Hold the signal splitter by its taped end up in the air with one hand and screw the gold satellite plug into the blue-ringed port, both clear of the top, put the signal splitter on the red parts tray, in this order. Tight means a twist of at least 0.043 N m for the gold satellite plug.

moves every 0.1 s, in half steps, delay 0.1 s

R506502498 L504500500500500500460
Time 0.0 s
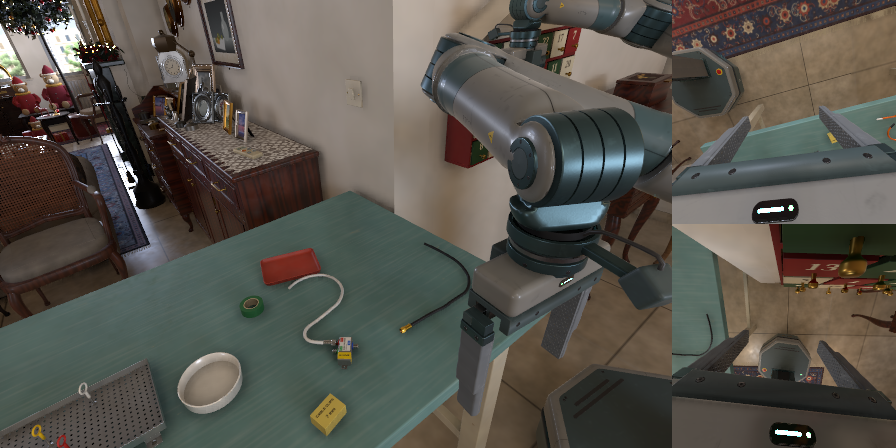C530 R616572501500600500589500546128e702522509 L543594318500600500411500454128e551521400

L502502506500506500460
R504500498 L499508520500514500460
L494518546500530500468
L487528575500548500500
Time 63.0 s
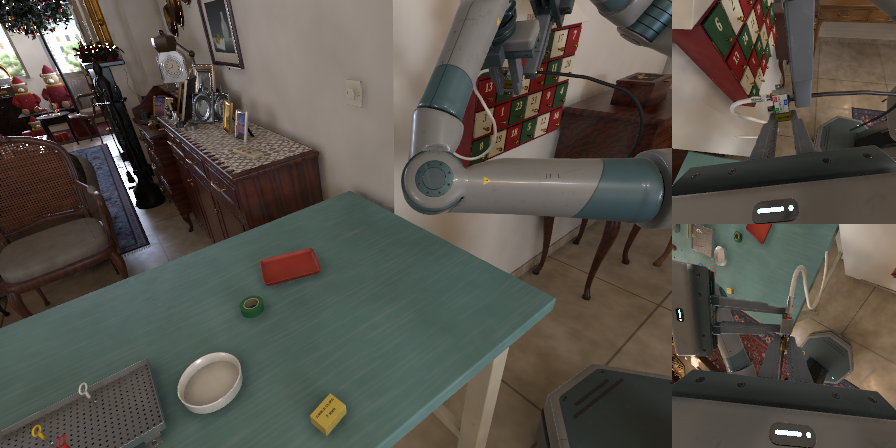C530 R604538462472587460558549566014e699519506 L595545465545573551577496436024e539562388

hold
R504500500500500502497
hold
R504500498498500502500
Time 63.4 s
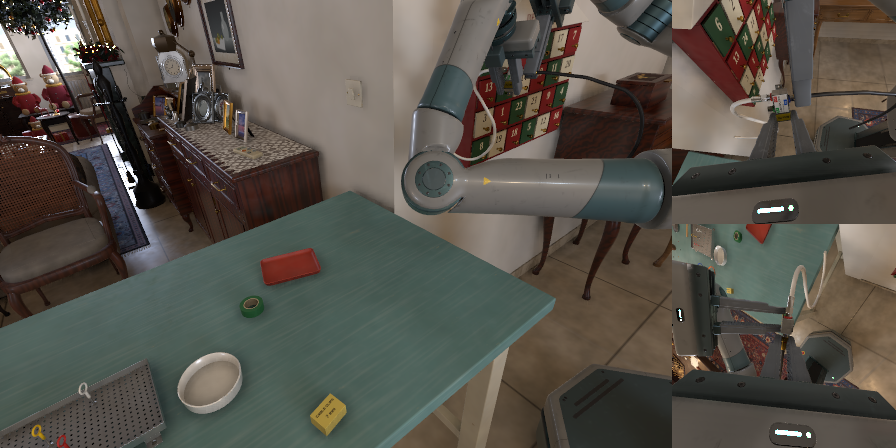C530 R604538462471587460557549566011e699519506 L595545465545573551577496436024e539562388

R504500498488500510500e494526508 L506500500506500496500
R502500496475502521500 L508500502512500492500
R504500498467502527500 L510502504516500487500
R504500498463502529500 L510502506516500487500
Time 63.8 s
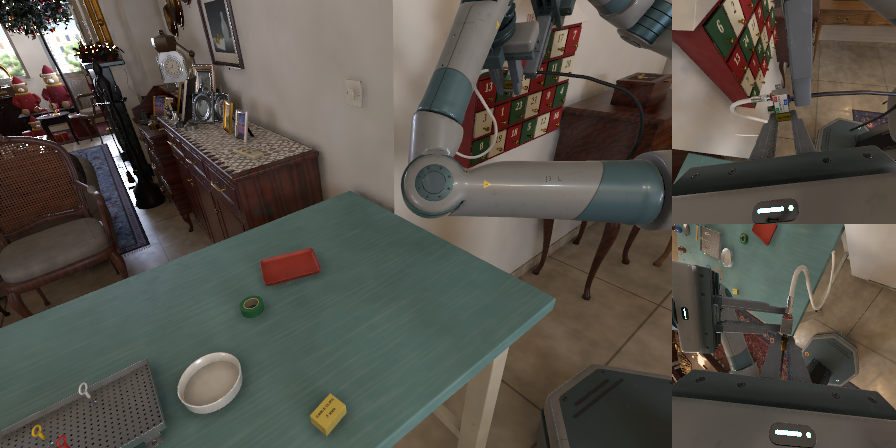C530 R603538462465581453554558561011e704526512 L596546465547570554577497436024e538565385

R502500498463502529500 L508502504515500485500
R502498496463502529500 L508500502515500485500
R502498496463502529500 L508500502517500485500
R504498498463502529500 L508500504518500487500
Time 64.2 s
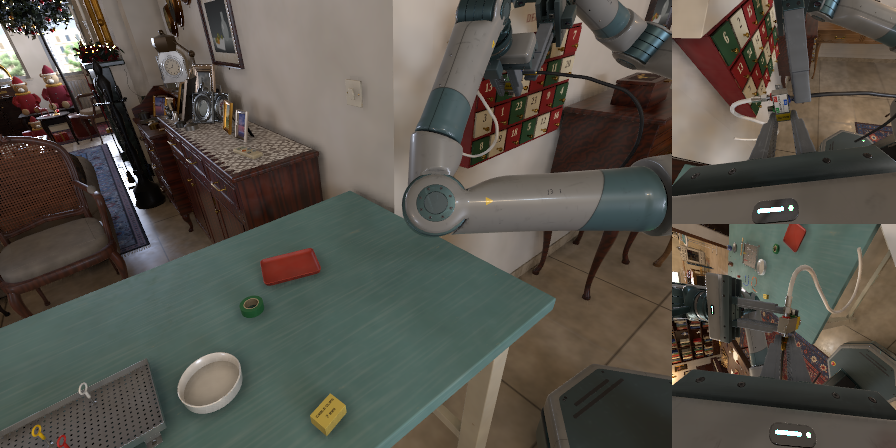C530 R603538461451561438542579545011e710543520 L596546466553560560577496436024e538571379

R504498500463502531500 L508500504518500487500e502544456
R504498500463502531500 L508500504516500487500e502542456
R504498500463500531500 L508498504515500485500
R504498498463500529500 L508500502517500485500
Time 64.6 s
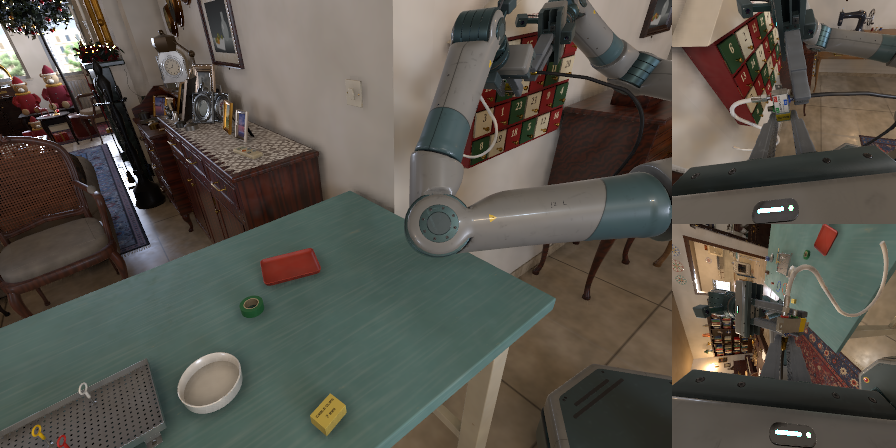C530 R603537461441536428526593525011e715563524 L597546467557550566577497436024e538577373

R504498500463502529500 L506498504517500485500
R504498500463502529500 L508498502517500485500
R506498500463502529500 L508498504517500485500
R506498502463500529500 L508498504517498485500
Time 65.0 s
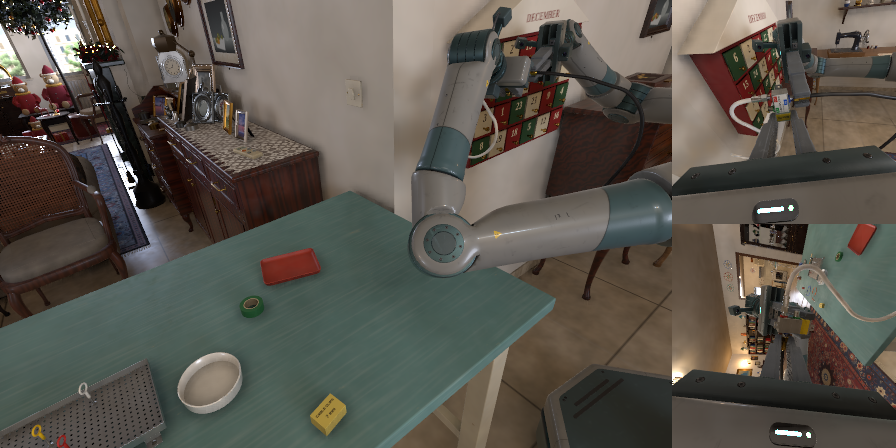C530 R603537461436508423508600504011e716584523 L598547468560538570577496436024e539583367

R504498502463502531500 L506498504517498485500
R504498502463502531500e468628441 L506498504517500485500
R506500500461502532500 L506498502517500485500
R506500502463502529509 L506496504518500487500
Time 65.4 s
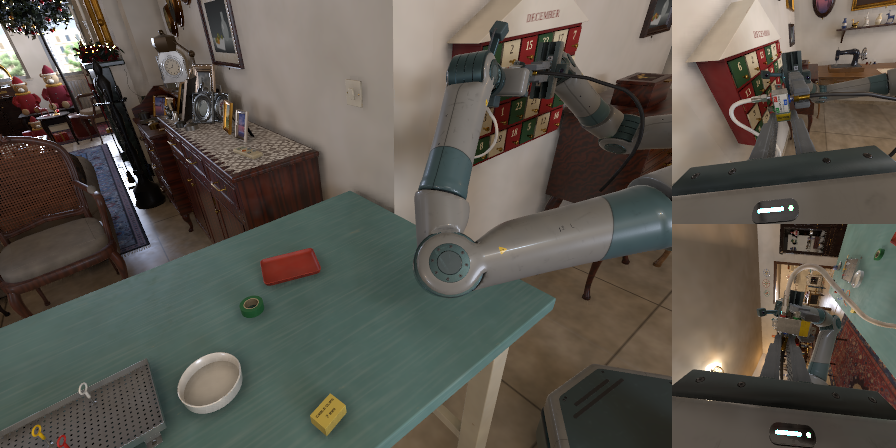C530 R603536461437480425490598482011e714606515 L599547468562526574577496436024e540589362

R506500502475502521500
R504500500490500508500 L506498500506500496500
R504498498510498494500 L504500500496500502500
R504500498523498481500 L504500498490500508500
